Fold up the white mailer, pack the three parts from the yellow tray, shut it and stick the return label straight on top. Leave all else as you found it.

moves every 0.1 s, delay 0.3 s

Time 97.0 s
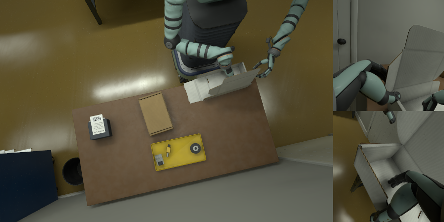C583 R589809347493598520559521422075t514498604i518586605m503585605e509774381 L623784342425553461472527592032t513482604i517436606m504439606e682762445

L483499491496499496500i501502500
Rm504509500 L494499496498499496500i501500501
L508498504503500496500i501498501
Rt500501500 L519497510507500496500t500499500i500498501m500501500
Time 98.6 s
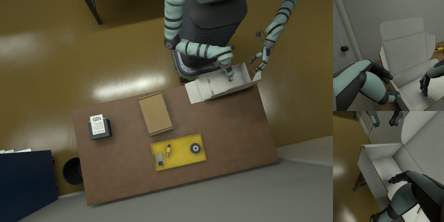C583 R588806349493597523559522423081t513495603i518588604m506599604e509774381 L621786350448579467476524594029t513481604i518440605m504440605e675767451

R487484494501504492500t500510499i500487500 L482505493505500491500
R481491489502505489500t500508499i500488500m500488500 L481505492505500492500
R473494483502505488500t500510500i500488500m500489500 L480505492506500492500
R466495479501505488500t500506500i500495500m500488500 L479506491506500492500
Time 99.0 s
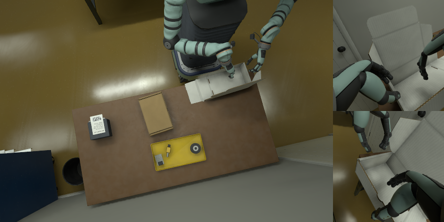C583 R586794349501597525559520422063t513504605i518577605m503583605e507774381 L616788349459587473478519596029t513481604i518440605m504440605e669771443

R465496478501505488500t500505500i500495500m500488500 L479507489506499492500
R467498478501505487500t500503500i500497500m500495500 L479509486506499491500
R470499479501505487500t499500500i500499500m500498500 L478510483505500491500e475501469
R471500481502505487500t500509499i500494499m500497499 L479512481505500491500e477498469
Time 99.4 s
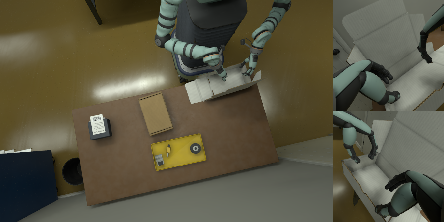C583 R574791341522594526555510417039t513514605i518564605m503568606e491773386 L607792345472594482480513597029t513481604i518440605m504440605e657776430

R472501482502505487500t500501500i500499500m500497500 L485514485505500492500
R473501482501506487500t501507499i500495499m500497499 L491516491504500494500
R478501483501506487500t500498500i500502500m500499500 L496519497503500496500
R484501483501505487500 L500522500
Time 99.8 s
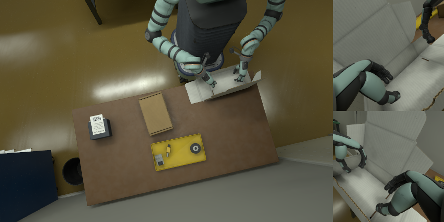C583 R561791331542587527550502413030t513519604i518560605m503563605e480771392 L598798337485598490481507598029t513481604i518440605m504440605e646776418

R491502484501505488500 L501521501500500499500
R498502485501505489500 L501518501
R502502485501504490500 L501514501
R504503484501504491500 L501511501
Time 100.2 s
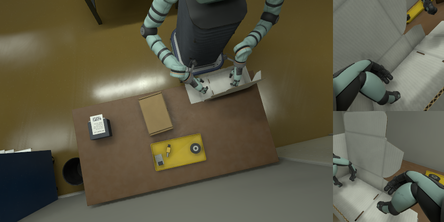C583 R553791324559577524543495410028t513519604i518560605m503561605e478771395 L596806335491599494481504598029t513481604i518440605m504440605e645776417

R506504482501504492500 L501511501
R507505479501504492500e519505491 Lt501500501m500500501
R506506479501503492500e519505491
R505505483501503494500 Lt501494500i500505499m500502500e503500500
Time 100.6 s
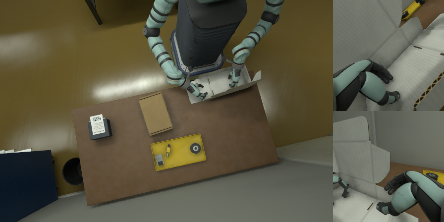C583 R553792317572566521536490407030t513518604i518561605m503561605e482772394 L596811335491599494481504598028t512481604i518440605m504440605e645776417

R503502490501502497500 Lt502486497i499510498m500504499
R502499496500501499500 Lt502483497i499511498m500505499
Lt502485497i500507498m500504499
Lt501491499i500501500m500502500
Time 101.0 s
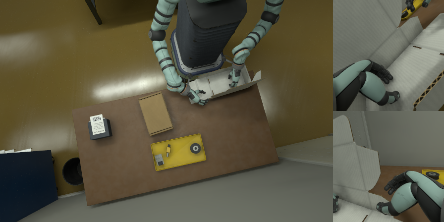C583 R556794308580557519531488406030t513518604i518561605m503561605e490774390 L596811335491599495481504598027t512481604i518441605m504441605e645776417

Lt500500501i500496501m500500501
Lt500505502i500494502m500498502
R501499500 Lt499507502i500494501
L501508501501499500500t499509503i500494502m500497503
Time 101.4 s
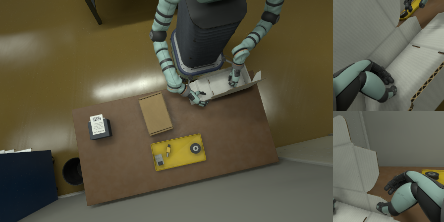C583 R556795307581556518530488405030t513518604i518561605m503561605e490774390 L596812335491599494482504598008t514469601i517451603m504445602e645776417

Li500494502
Lt499510503i500494502
Lt499510503m500496503
hold
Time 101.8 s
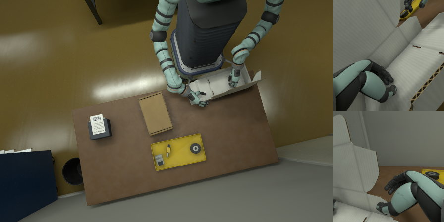C583 R556795307581556518530488405030t513518604i518561605m503561605e490774390 L596812335492599494481505598009t514469601i517448603m504445602e645776417

L501508502t499511503i501493502
L501507503501501500500
L501506504501502500500
R501499500 L501506505501502501500i500494501
L500506506501503501500
L499506508501504500500
L499506509501504500500
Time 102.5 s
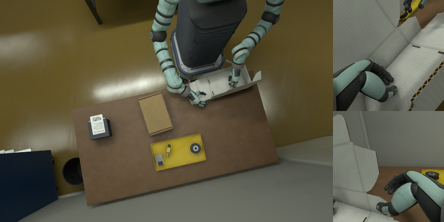C583 R556795307581556518530488405030t513518604i518561605m503561605e490774390 L596811335492599493482505598012t514470602i518446604m504445603e645776417

L499507508501504500500m500498501
L499508507502503501500
L500509506502502501500
L500509505501502500500
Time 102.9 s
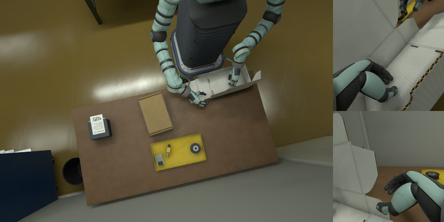C583 R556795307581556518530488405030t513518604i518561605m503561605e490774390 L596811337492599494487505599016t514471602i517442605m504442604e647776418

hold
hold
R500499504500501500500
R500499508500502500500
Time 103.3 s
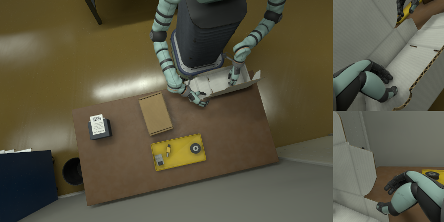C583 R556795307581556518530488405030t513518604i518561605m503561605e490774390 L596811338491599494491505599017t514470602i517440605m504441604e649776418

R501501508500502499500
R502506506
R503515505500501498500
R504522505
